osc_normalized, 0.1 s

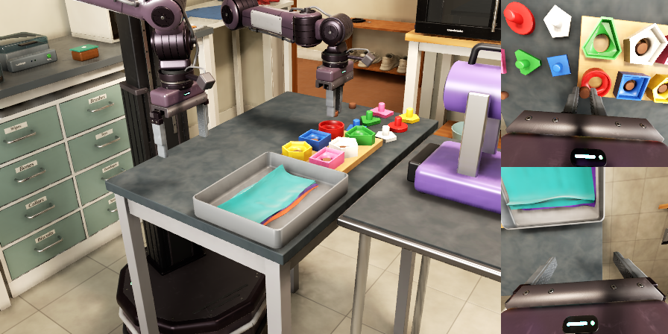R 417 -197 135, 0 0 -100, 26 -97 0, 110. L 403 258 78, 0 0 -100, 25 -97 0, 21. Base. Camera 1307 -673 570, -72 52 -45, 60 80 -5

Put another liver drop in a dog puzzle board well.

[0.000, -0.002, -0.001, 0.000, 0.000, 0.000, -0.99, 0.018, -0.040, -0.014, 0.000, 0.000, 0.000, 0.65, 0.000, 0.000, 0.000]
